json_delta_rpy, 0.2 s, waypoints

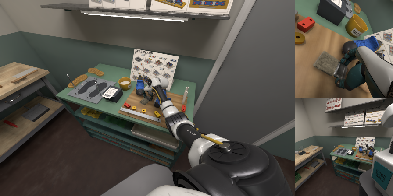R 615 -369 31, 3 1 -100, 94 34 3, 47, tips 15 13 124, 24 76 125, 6 75 125, -10 40 66, -22 39 60. Base. Head -30 45. Camera 66 -45 670, 61 -35 -71, -50 -87 0

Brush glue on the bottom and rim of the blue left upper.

{"arm": {"position": {"x": -0.1, "y": 0.0, "z": -0.2}, "rotation": {"roll": 0.0, "pitch": -0.1, "yaw": 0.0}, "grip": 0.31, "thumb": {"thumb_x": 1.0, "thumb_y": 10.0, "thumb_z": -1.0}, "index": {"index_x": 0.0, "index_y": -1.5, "index_z": -1.0}, "middle": {"middle_x": 0.0, "middle_y": -1.2, "middle_z": -1.0}, "ring": {"ring_x": 0.0, "ring_y": 1.0, "ring_z": -2.0}, "little": {"little_x": 1.0, "little_y": 0.0, "little_z": -2.0}}, "base": {"forward": -0.1, "left": -0.1, "turn_left": 0.0}, "head": {"pan": 0.1, "tilt": 0.0}}
